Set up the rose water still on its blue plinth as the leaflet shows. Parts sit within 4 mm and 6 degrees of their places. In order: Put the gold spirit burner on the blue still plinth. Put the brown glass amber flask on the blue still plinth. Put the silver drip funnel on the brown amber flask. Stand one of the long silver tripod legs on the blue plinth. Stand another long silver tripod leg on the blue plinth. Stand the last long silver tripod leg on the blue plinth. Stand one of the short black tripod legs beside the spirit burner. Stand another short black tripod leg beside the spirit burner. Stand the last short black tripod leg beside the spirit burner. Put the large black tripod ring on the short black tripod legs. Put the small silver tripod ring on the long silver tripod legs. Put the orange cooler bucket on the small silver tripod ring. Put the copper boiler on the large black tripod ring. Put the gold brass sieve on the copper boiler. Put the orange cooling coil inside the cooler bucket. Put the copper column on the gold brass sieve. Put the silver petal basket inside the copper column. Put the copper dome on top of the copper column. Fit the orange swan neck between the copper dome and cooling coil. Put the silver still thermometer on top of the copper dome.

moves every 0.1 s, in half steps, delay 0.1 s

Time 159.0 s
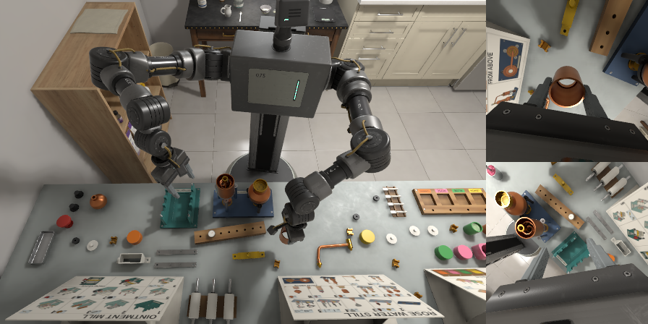C557 R455689349523596487452500412073e404620410 L545738328500600499483501599057e593645358

L458434577502506500500
L458434577500508500500e480438516
L458434577502508500500e473432521
L458434577502506500500
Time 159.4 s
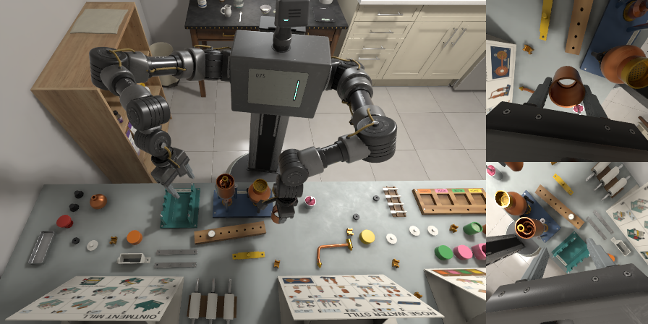C557 R455689349523596487452500412073e404620410 L538726341500600499487501599057e592634360

L458436577502506500500
L456438579500508500500e462438529
L456450581502510498500e456440533
L459482573502508498500e457470521
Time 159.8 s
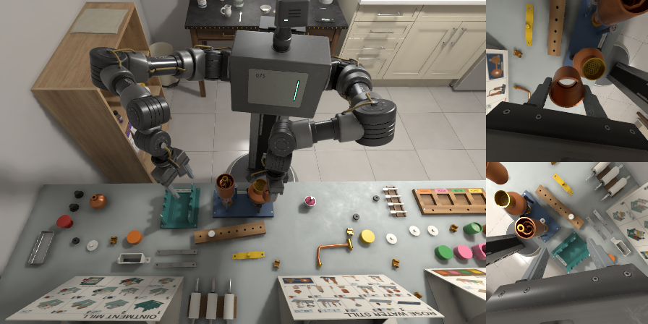C557 R455689349523596487452500412073e404621410 L528712359499600499493501600057e586622365

L466514558502506500500
L480530534
L492530513500504500500
L500520502500502500500
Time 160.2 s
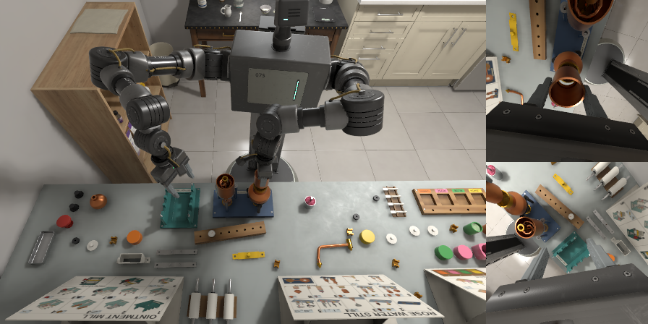C557 R454689349523596487452500412073e404620410 L521712371500600500497500600057e578620367

hold
hold
hold
hold
